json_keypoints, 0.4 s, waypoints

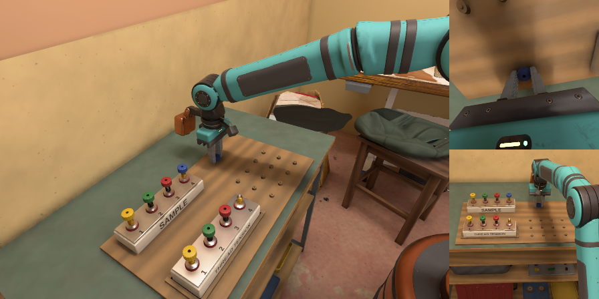R 903 -115 746, 0 0 -100, 28 96 0, 26. Camera 646 530 1279, 27 -76 -59, -95 -30 -4
{"arm": {"points": [903.1, -115.0, 865.8, 896.4, -137.3, 745.8, 909.3, -93.1, 745.7]}}

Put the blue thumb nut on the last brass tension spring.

{"arm": {"points": [900.5, -111.1, 884.5, 897.8, -121.3, 764.5, 903.4, -102.1, 764.4]}}
